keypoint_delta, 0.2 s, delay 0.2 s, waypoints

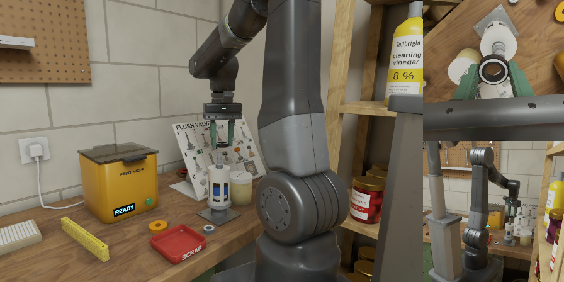R 32 176 786, 0 100 0, -98 0 -22, 41. Base. Camera 417, 0 21 98, 100 0 0

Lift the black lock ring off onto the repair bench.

R565525579487500466512500534 B500500500
